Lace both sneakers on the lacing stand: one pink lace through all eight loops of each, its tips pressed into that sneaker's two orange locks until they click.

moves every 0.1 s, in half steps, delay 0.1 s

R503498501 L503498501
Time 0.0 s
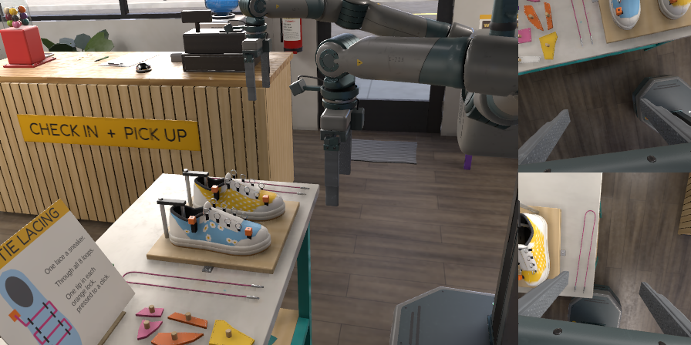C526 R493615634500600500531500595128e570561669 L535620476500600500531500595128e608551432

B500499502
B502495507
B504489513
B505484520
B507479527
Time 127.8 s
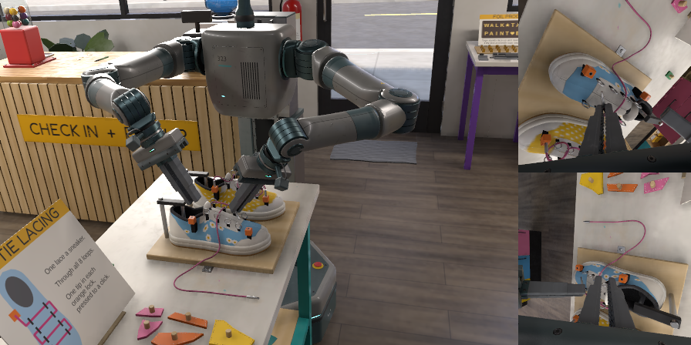C526 R452646518546588489416547528012e381592601 L474657527446579529419460457005e582607556

R507512501500502500500 L454468521480590553500
R507512501 L456476520481580549500
R506510504 L459484521484568541500
R506508504 L464496517490548528500
R505506507 L470504512493528516500
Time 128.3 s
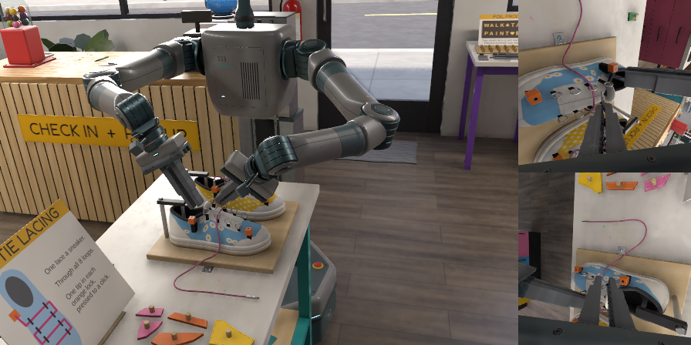C526 R454649518545588488416547528012e382593601 L466652530445565552428431510005e568615552

R505506507 L476508499497514508500
R505506507500502500500 L478508489497504503500
L481508480493494503500
R504506505 L482506477486486503500
R508516503 L487504479478478505500
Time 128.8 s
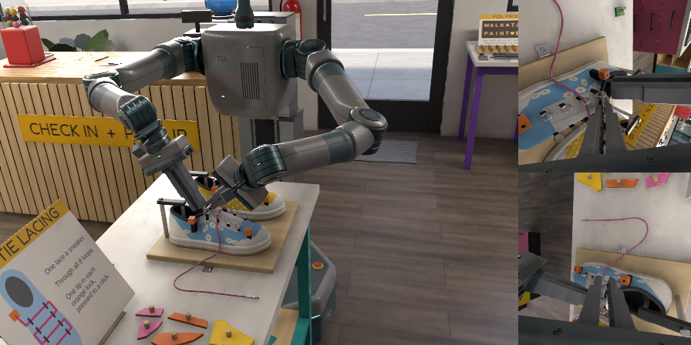C526 R455651518545588488417547529012e382594601 L461654529445564554433428517005e560617550

R515526505 L490502485474474506500
R517528504 L495500493481480506500
R513520506 L497498499489488504500
R509512505
R502506506500500500488
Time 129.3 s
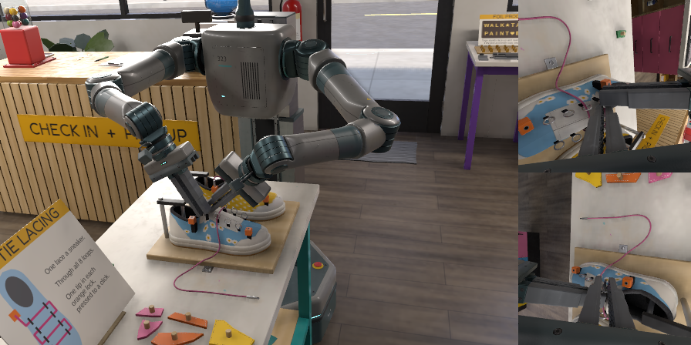C526 R458655518545588488417547529012e383597600 L460655526437568538433428518005e568617552

hold
hold
R501498504
L498496501500500500510
L498496501500500500507
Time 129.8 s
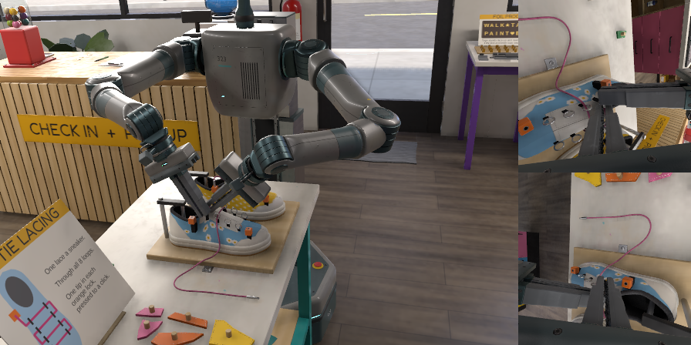C526 R458656518545588488416547529005e383597600 L459655526437568538433428518008e569618553

L499494503
R498498494 L504482505e502490499
R494498485 L509468505e506480498
R491492473499504498500 L514458503
R489480468497510499500 L517456500498498501500
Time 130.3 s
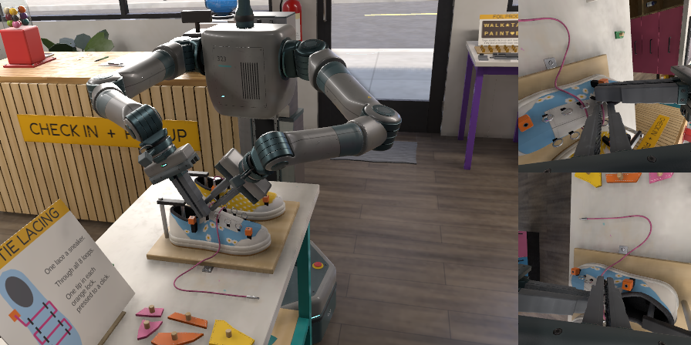C526 R458656517545588489417547529005e385597600 L460652526437568538433428518012e569616552

R486450460495524498500e513468495 L519450494496494501503e508488499
R485420457495540498500 L520444490491490504500e528476506
R482398460496558495500 L512442482483480507500
R481392469501568491500 L504444473473470509500
R477416486515576483500 L492450464466462512500
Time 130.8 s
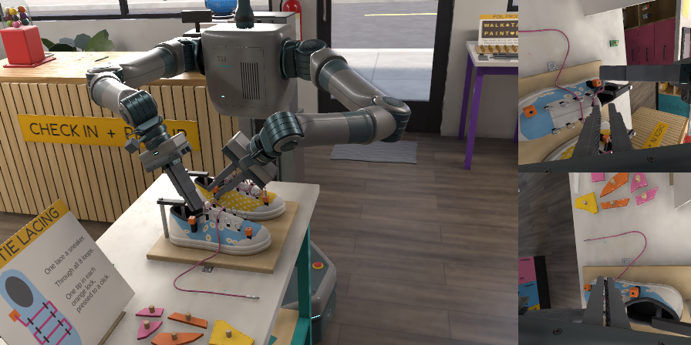C526 R455644508543587476427549547005e386590600 L464642523433568529433428517015e575611553

R473452502532580472500 L482456460462456513500
R468494522551582460500 L475464460463458515500
R465524536564584450500 L470470463467464513500
R461540544573584445500 L461482466474474510500
R463544547574582442500 L453496469483482507500
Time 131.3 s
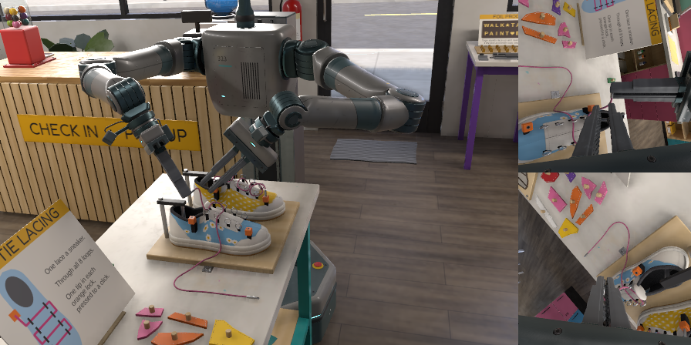C526 R449639510547585476477539589005e379585603 L460635515425565493435426517015e585607557

R468540543566572450500 L448510473491490504500
R474532536553556459500 L447518476
R484520524533536474500 L454518482
R493508514516518487500 L464514486498498501500
L478508494
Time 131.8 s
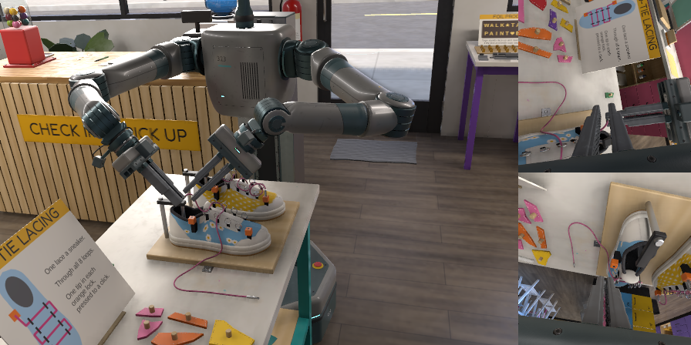C526 R444646517563576483524501597005e370596608 L450637509424563485435426517015e579609555

R500498504 L488504498
hold
hold
hold
L490510513
L484518524
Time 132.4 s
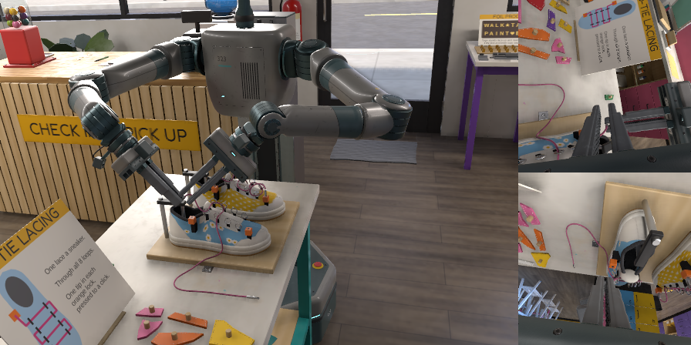C526 R444646517564575484525500597005e369596608 L448639508424563484435426517015e576610554

L484522535
L489514537500502500500
L496508532
L498502522
L499500513500500500500
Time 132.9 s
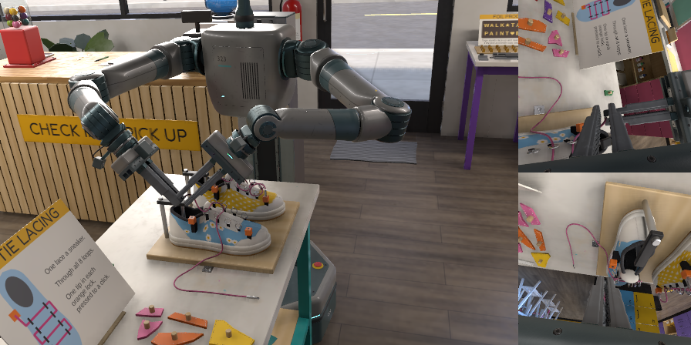C526 R444646517564575484525500597005e369596608 L446642513424563485435426517015e576612554

L497498508500500500485
L498498505
hold
hold
R499498503500500500510
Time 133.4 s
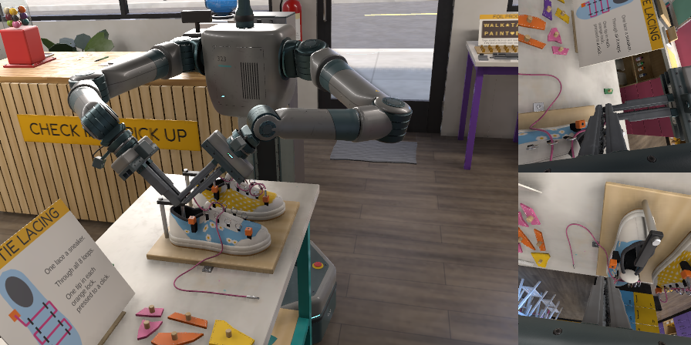C526 R444646517563576484525500597005e369596608 L446642515424563485435426517005e576612554

R499498503500500500507
R497496503
R488488507
R476478514e485488510
R464470534e466482522
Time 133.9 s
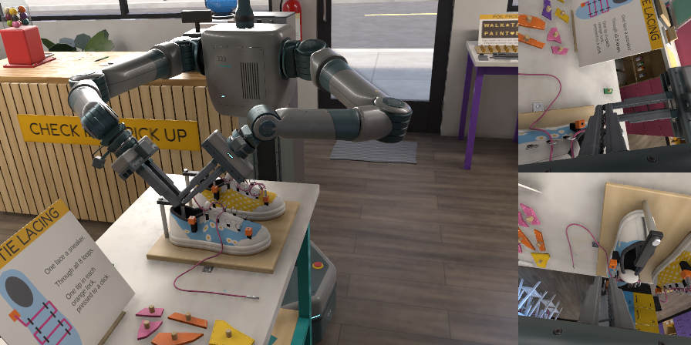C526 R443646517563576484525500597012e369596608 L446642515424563485435426517005e576612554

R460466555e445482540 L500498504499500498500
R460466583e425482556 L500502506497500488500e495502498
R466468604e417482568 L501506508494500474500e467470483
R474474607e422484568 L502514510489500457500e446446472
R482478595 L502518510483500442500e421428465
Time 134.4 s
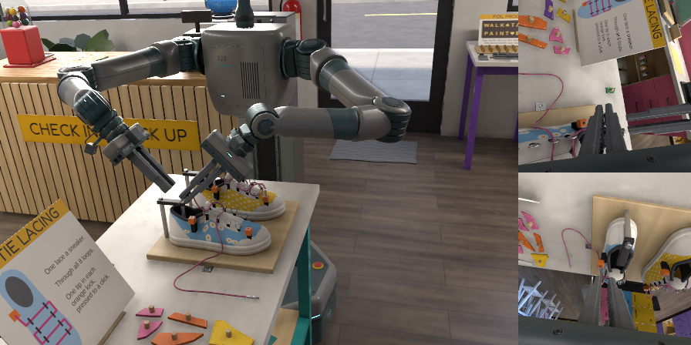C526 R436640528563576483526500597012e357592617 L446643515427566484432429518005e575611554

R490488567 L504520511482500434500e401430464
R495494536 L508522510481498430500e385430466
L510522509480498428500
L511520511481498430500
L509514511484500438500
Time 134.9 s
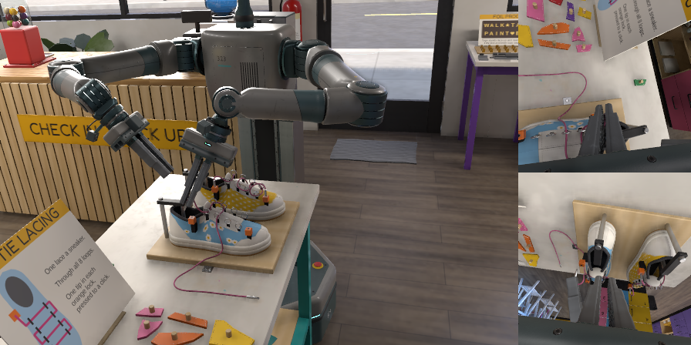C526 R434638540563576483526500597012e348590626 L447648517460588475409466524005e557597547

L508510510486500450500
L505506507491500467500
hold
hold
hold
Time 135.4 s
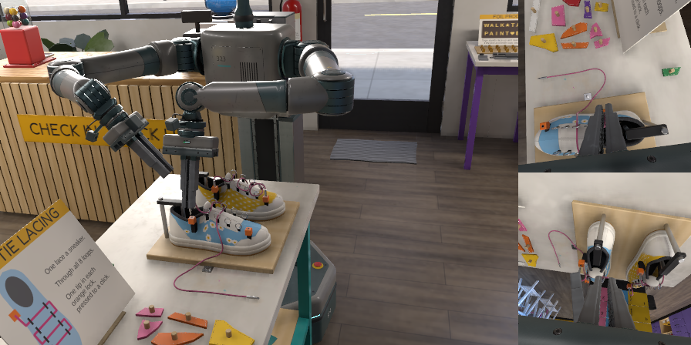C526 R434638541564576484525500597012e348590626 L448650518490594467403499526005e540589545

hold
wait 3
R503498501
L501500502
hold
hold
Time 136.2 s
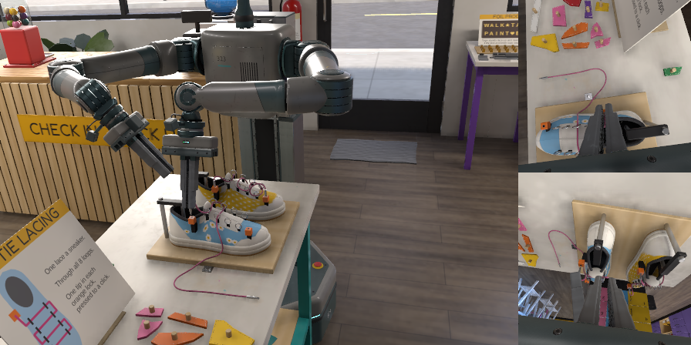C526 R434638541563576484525500597012e348590625 L448650518491594467403500526005e539589545

hold
L501498504
L503498503
hold
L503502503499500498500
L503508503
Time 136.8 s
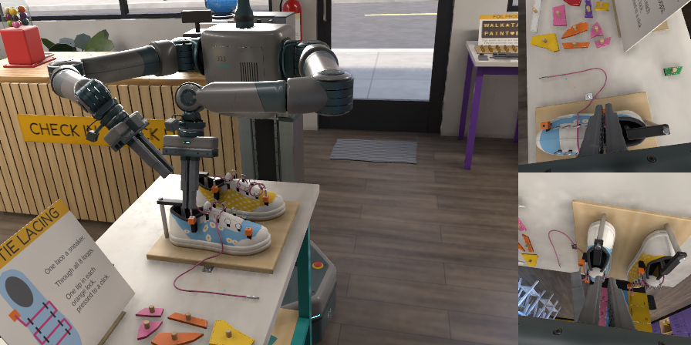C526 R434638541563576484525500597012e348590625 L448651518491594467403500526005e540589545

L501512502
L501512502
L501512502
L501514502
L501516504
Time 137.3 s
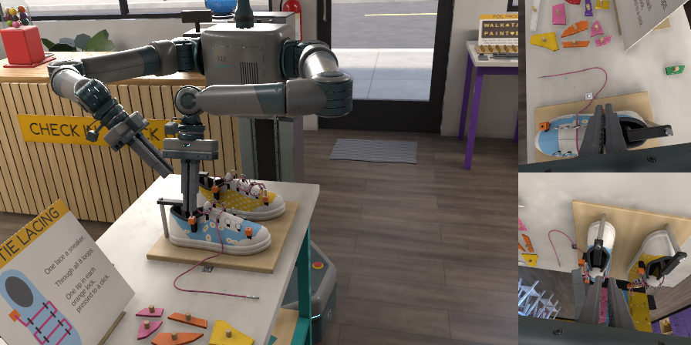C526 R434638541563576484525500597012e348590625 L448653518492594467403500526005e539590545

L501518504
L501520504
L503520501
L503520501
hold
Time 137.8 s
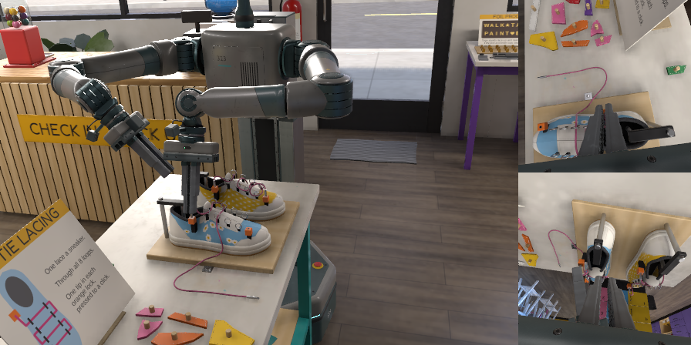C526 R434637541563576484525500597012e348590625 L448655518491594466403500526005e539591545

hold
L501508504
L501506504502500499510
hold
hold
L501494502
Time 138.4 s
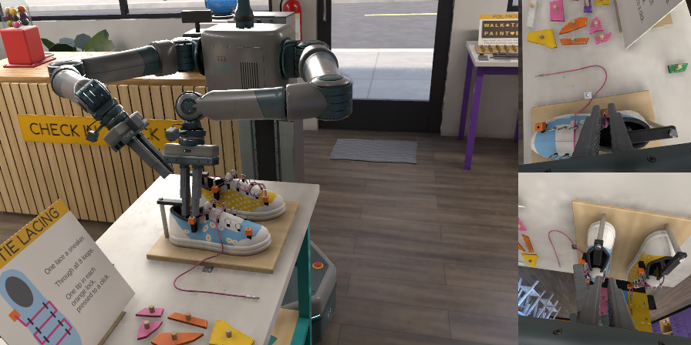C526 R434638540563576484525499597012e348590625 L448656518492594467403500526015e539592545

L503490501498498501500
L507476495501494502500
L516458485503490503503
L531442466507476506500
R503498501498498501516 L550436448513460510500
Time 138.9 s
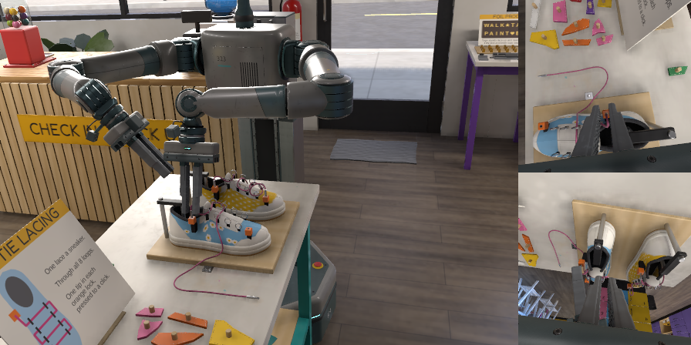C526 R434637541563576484525500597012e348590625 L449653517492594467403500523018e540591545

R511496491493492505500 L571444424517442515500
R520494479487480510500 L587460405522426517500
R533492463474462517500 L598478389524414516500
R539490452463446526500 L606494382526406516500
R543490446453430532500 L604508383525402514500
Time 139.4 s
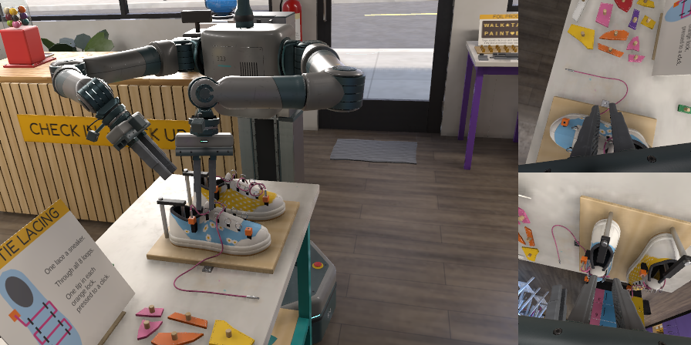C526 R436637538562577485516507598028e352589622 L463644502494597476402490483018e547588546

R545488445448418536500 L599526391524400512500
R546488447448410536500 L583556411523400508500
R544488448448406538500 L565586431521402504500
R544488448452404537500 L547610451518412501500
R542488449454406536500 L533620465514424498500
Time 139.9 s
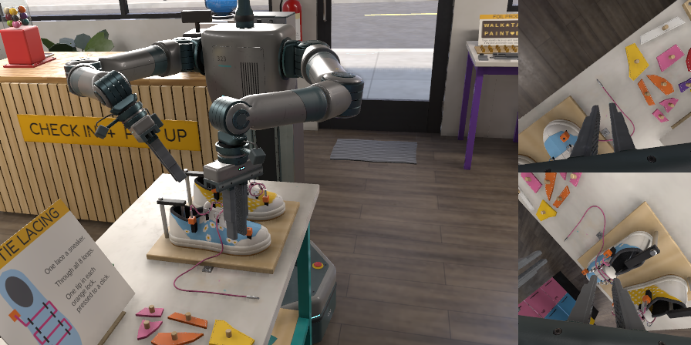C526 R445635526550586489457536583028e369586608 L481651480498600492437493423018e544592545

R542488449461414531500 L525614477510442498500
R539488452468424528500 L517602484506458498500
R533490459476442520500 L513580488504474499500
R527492470484460515500 L508560493501484497500
R517494483490478508500 L506536498
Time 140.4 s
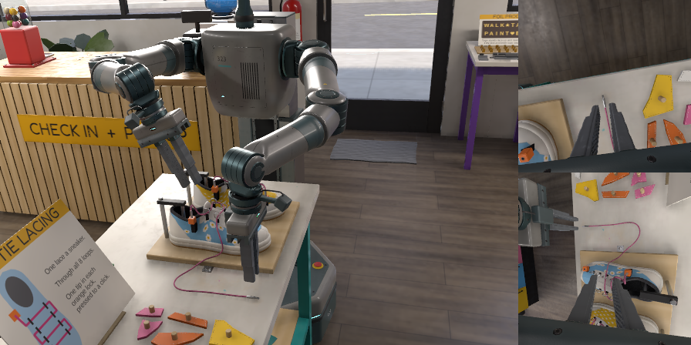C526 R454633515537592491414538534028e391582598 L487673474500600501473501404018e535602545

L501516502
hold
hold
R499498503
hold
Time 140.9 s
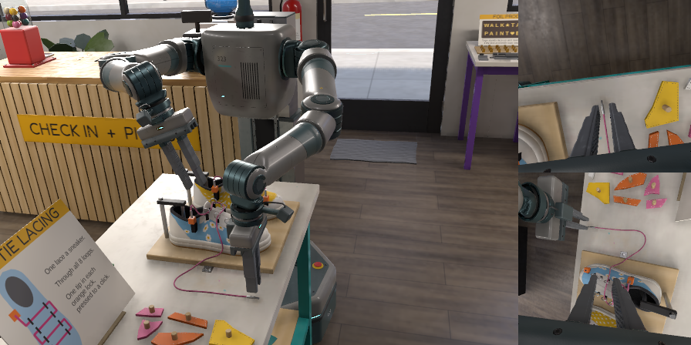C526 R456633513535593491410536524028e397581596 L488678473500600501477501403018e533605546

hold
hold
R496498506
L499496507
hold
hold
L500496504
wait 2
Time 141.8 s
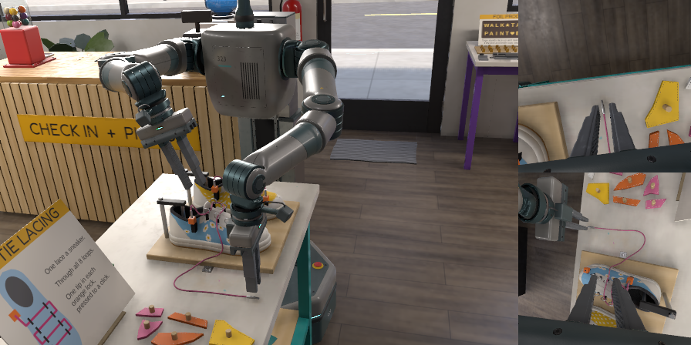C526 R455633513535593491410536524028e397581596 L487678474500600501476501403018e533605546

L500514506499504503500
L502534510499506503500
L502546510
L502546510500504500500
L500532506
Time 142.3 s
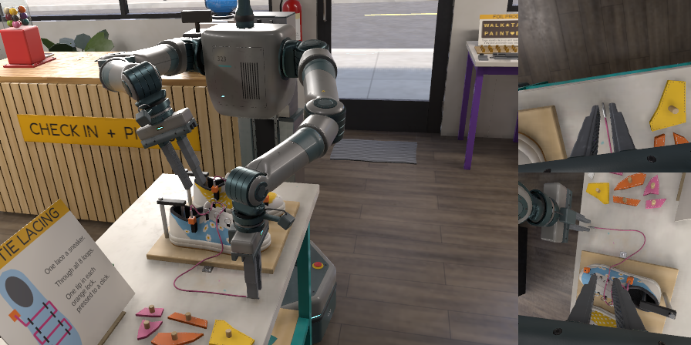C526 R456633513535593491410536524028e397581596 L488683474499600501474500403018e535607546

L499520507
hold
L500502504498500501482
hold
hold
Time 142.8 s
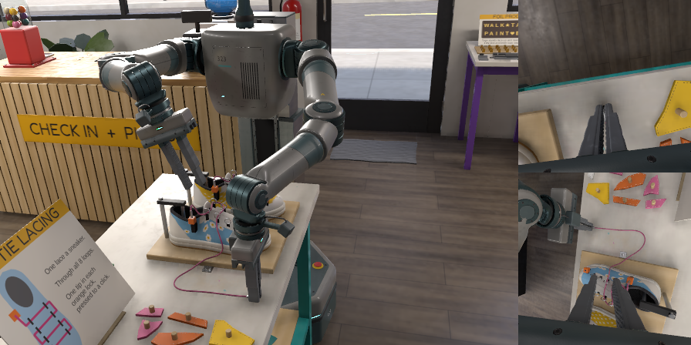C526 R455633513535593491410536524028e397581596 L488687475499600500473500404005e534610546

hold
L500494504
L499478507501494502500
L497456510502488506500
L496428517507470512500
L493408525513452521500
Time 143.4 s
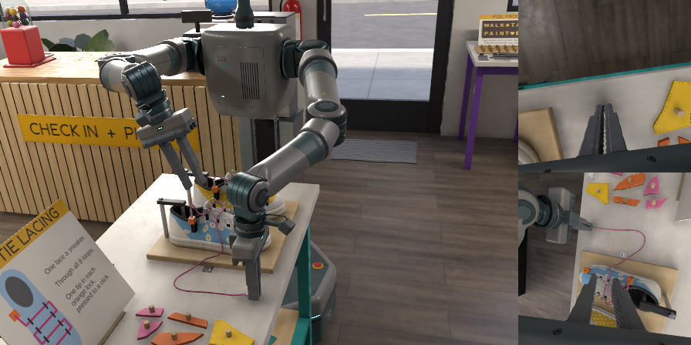C526 R455633513535593491410536524028e397581596 L487685475498600500476500403005e536609546

L487390538521428530500
L483382548528412538500
L479386560536400542500
R501498504 L475398571545398542500
R507506501 L467420584552398539500
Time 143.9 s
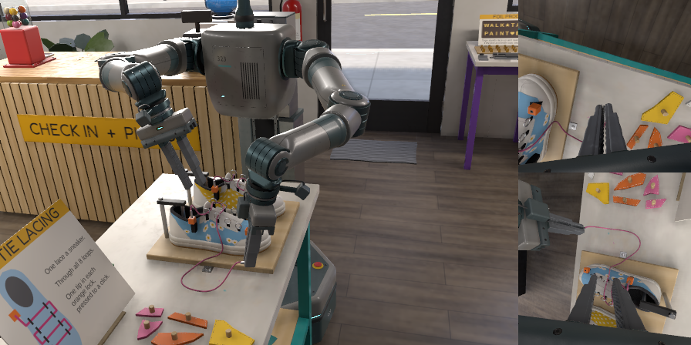C526 R456633513535593491410536524028e397581596 L485665482476597507523513404005e551603546

R514514498 L462440597561402538500
R526526494 L456460610564408537500
R535536490 L455472617565416534500e597542537
R545542488 L458480614559432528500
R547546488 L461484602548450522500
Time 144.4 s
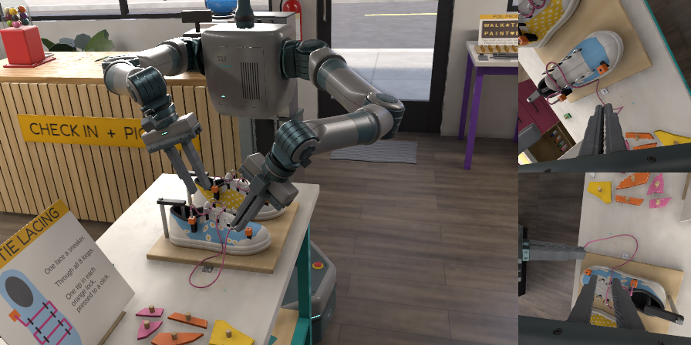C526 R459636511535593491410536524028e400583595 L478653500445582515567555450005e573609552

R539540491498500501500 L468490582532468515500
R529530493 L475494562521482509500
R518518497 L483496539
hold
hold
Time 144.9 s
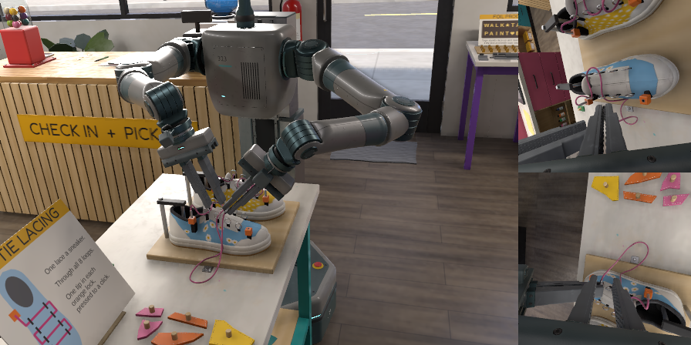C526 R467644509534593491410536524028e408587593 L472651515433572518569570481005e583612557

hold
hold
R507514508500500500486
R515528509
R517536510
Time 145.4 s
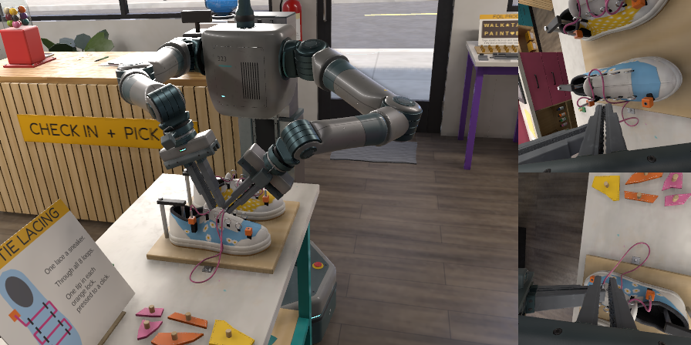C526 R468646509534593491410536524014e409588593 L472651516432571518569570482005e583613557

R516532507
R509522505
R506512504
R501504504
R500500504
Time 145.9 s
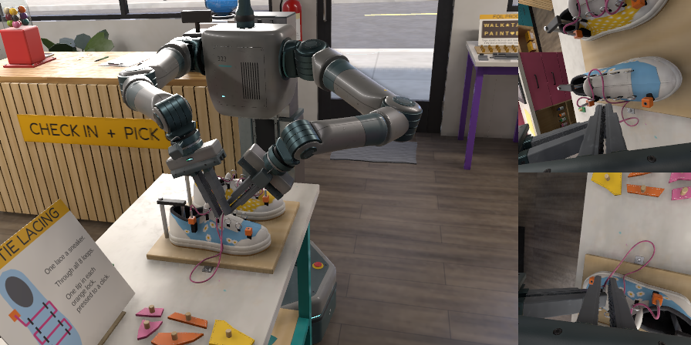C526 R471651509534593491410536524014e410591593 L472651516432571518569570482005e583613557

hold
R498498505499500498486
hold
hold
hold
L499496503500498500510
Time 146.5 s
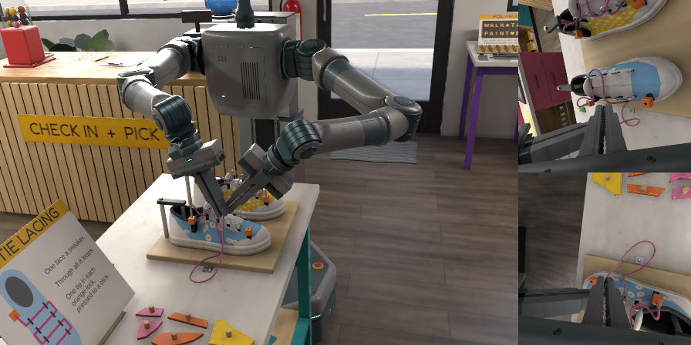C526 R470652509535593491410536524005e409592593 L471651516432571518569570482005e583613557

L499496503500498500507
hold
hold
L506494509
L513488516
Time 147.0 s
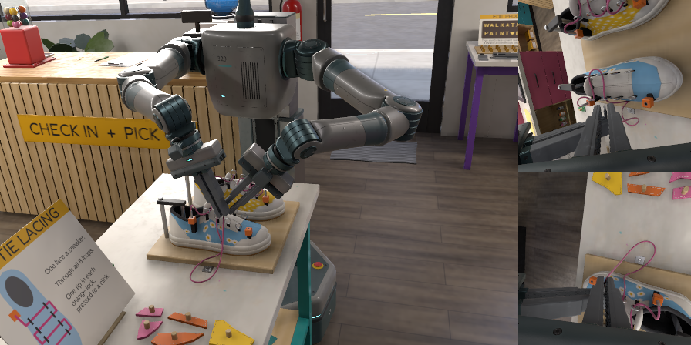C526 R471652510535593491410536524005e409592593 L471651516432571518569570482012e583612557

R498502501 L522490523
R496510495 L527502524
R494526491500502500500 L527516519499500498500
R492542490502504499500 L520528518
R490550496 L512532514
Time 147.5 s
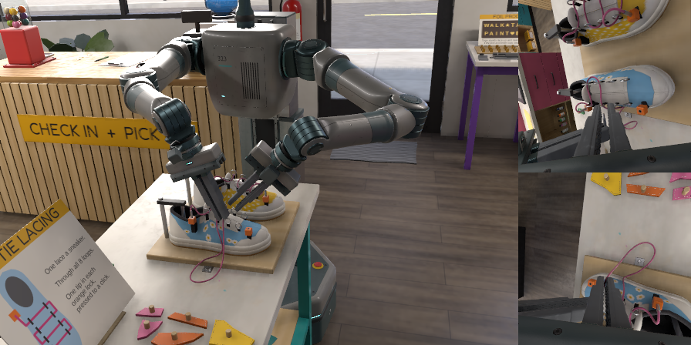C526 R470654508535593491410536524005e411593593 L476652520432572517569570482012e588612560

R490550502502504499500 L501532513
R494536507502504499500 L496522510
R497520508 L495514509
L496504506
hold
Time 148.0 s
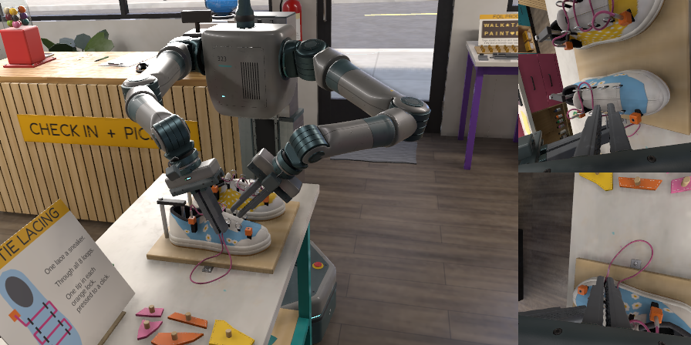C526 R469662508535593492411536527005e411598593 L477657521433572518570570482012e590614561

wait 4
L498498501
hold
hold
hold
R501496513497502503500
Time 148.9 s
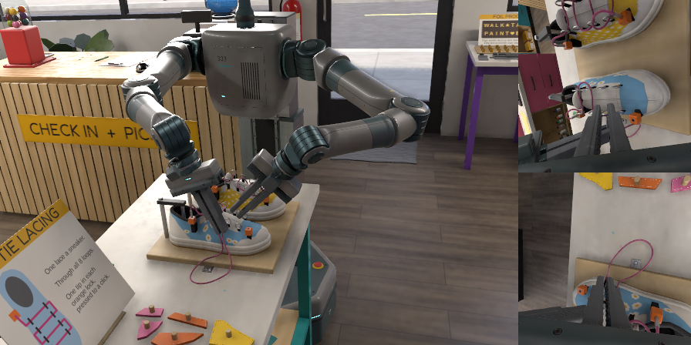C526 R469662508535593492411536527005e411598593 L476657521433572518570570482012e589615561

R503494525495502504500e470492506 L497498503
R503494535e456490509 L491504506
R506496541e457492511 L484512509
R507498538 L478520511
R507498529 L478522509
